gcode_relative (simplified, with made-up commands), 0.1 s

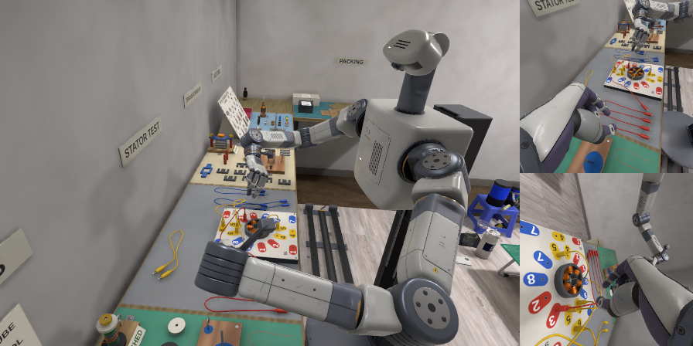R 479 -139 152, 36 44 -82, -50 83 23, 8, tips 15 30 124, 15 64 125, 6 44 74, -10 40 66, -22 39 59. L 527 294 227, -43 -25 -87, -50 86 0, 8, tips 15 -30 125, 15 -63 125, 6 -43 74, -10 -40 66, -22 -39 60. Base. Camera 550 777 744, -9 -87 -48, -100 9 3

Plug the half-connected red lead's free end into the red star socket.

T1 G91 G1 X-4.2 Y20.5 Z1.9 A-0.5 B4.8 C-4.2 S8.6
T2 G91 G1 X0.0 Y0.0 Z0.0 A0.0 B0.0 C0.0 S8.3
